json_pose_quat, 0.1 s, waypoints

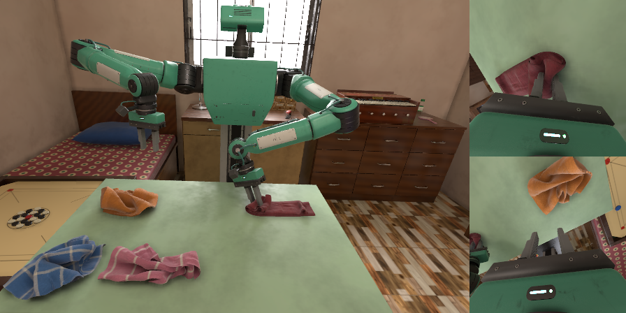R 483 -312 984, 1 0 -100, -34 -94 0, 41. L 528 70 800, 26 35 -90, -52 -74 -43, 18. Base. Camera 1306 -35 1320, -92 2 -40, 0 100 4
{"right": {"position": [0.483, -0.312, 0.984], "rotation": [0.001, -0.985, 0.172, -0.002], "gripper": 0.041}, "left": {"position": [0.528, 0.070, 0.800], "rotation": [0.212, -0.929, 0.295, -0.071], "gripper": 0.018}, "base": [0.000, 0.000, 0.000]}

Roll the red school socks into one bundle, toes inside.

{"right": {"position": [0.483, -0.311, 0.985], "rotation": [0.002, -0.985, 0.174, -0.002]}, "left": {"position": [0.530, 0.072, 0.798], "rotation": [0.242, -0.922, 0.293, -0.081], "gripper": 0.010}, "base": [0.000, -0.001, 0.000]}
